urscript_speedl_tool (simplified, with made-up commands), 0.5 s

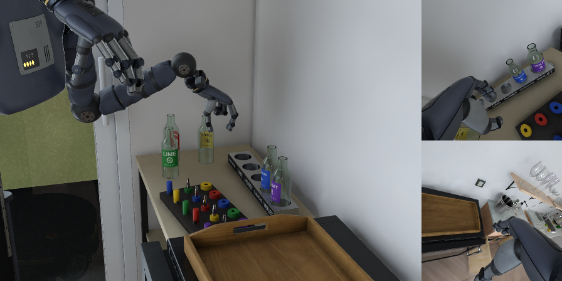R -168 253 913, 0 100 0, 93 0 -36, 96, tips 15 -12 123, 21 106 124, 4 106 125, -13 107 122, -28 104 102. L 27 598 1650, 0 100 0, -95 0 -31, 43, tips 15 -18 125, 24 -76 126, 6 -76 126, -10 -41 66, -22 -39 59. Base. Camera 819, 0 36 93, 100 0 0

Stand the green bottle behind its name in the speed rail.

right: speedl(in_tool([0.000, 0.000, 0.000, 0.00, 0.00, 0.00]), a=5)
right: rq_move(0)
right: set_thumb([0.000, 0.000, 0.000])
right: set_index([0.000, 0.000, 0.000])
right: set_middle([0.000, 0.000, 0.000])
right: set_ring([0.000, 0.000, 0.000])
right: set_little([0.000, 0.000, 0.000])
left: speedl(in_tool([-0.192, 0.126, 0.010, -0.01, 0.00, -0.42]), a=5)
left: rq_move(142)
left: set_thumb([0.000, 0.000, 0.000])
left: set_index([0.000, 0.000, 0.000])
left: set_middle([0.000, 0.000, 0.000])
left: set_ring([0.000, 0.000, 0.000])
left: set_little([0.000, 0.000, 0.000])
set_base([0.000, 0.000, 0.000])
